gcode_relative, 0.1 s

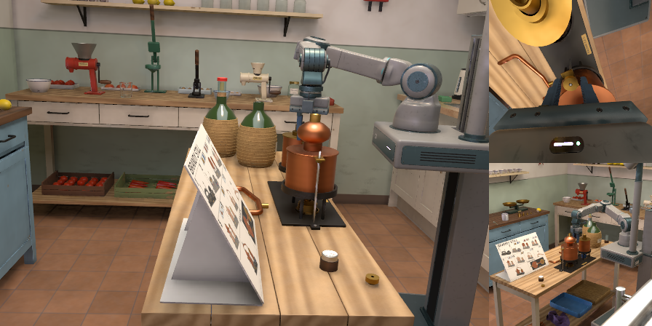R 435 209 969, 0 0 -100, -98 21 0, 36. Base. Camera 543 1585 1231, 5 -97 -25, -100 -7 5

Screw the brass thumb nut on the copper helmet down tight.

G91 G1 X0.8 Y-0.6 Z1.0 A0.0 B0.0 C0.2 S21.5
